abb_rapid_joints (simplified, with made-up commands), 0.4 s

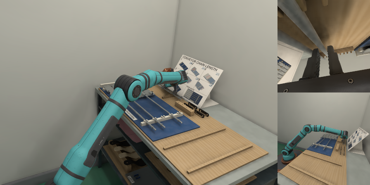R joints -42 41 61 52 67 -87, 715 813 42, -30 71 -64, -92 -39 0, 17. Camera 266 -774 705, 14 90 -40, 99 -13 7
MoveAbsJ [-42.3,41.0,60.7,51.6,67.5,-87.2], v10, fine, tool0;
g_MoveTo 17.0;

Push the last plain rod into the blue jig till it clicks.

MoveAbsJ [-42.2,41.1,60.9,51.7,67.3,-87.4], v20, fine, tool0;
g_MoveTo 0.0;
